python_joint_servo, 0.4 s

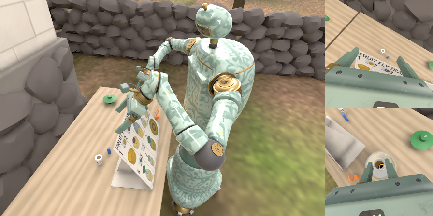R joints 57 71 -72 136 63 -59 -132, 413 -198 946, 48 40 -78, 64 -77 0, 34. L joints 75 63 -48 130 96 -114 -83, 496 289 1140, 68 3 -73, 5 -100 1, 110. Torso joints 338. Base. Camera 423 849 1631, -13 -78 -62, -99 12 5
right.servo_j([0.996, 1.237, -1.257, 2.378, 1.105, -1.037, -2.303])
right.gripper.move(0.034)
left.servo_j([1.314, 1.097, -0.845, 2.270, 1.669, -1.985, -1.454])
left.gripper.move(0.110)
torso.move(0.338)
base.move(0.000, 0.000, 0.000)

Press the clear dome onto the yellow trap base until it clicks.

right.servo_j([0.994, 1.241, -1.256, 2.383, 1.097, -1.033, -2.301])
right.gripper.move(0.030)
left.servo_j([1.319, 1.098, -0.844, 2.272, 1.676, -1.989, -1.451])
torso.move(0.337)
base.move(0.000, 0.000, 0.001)
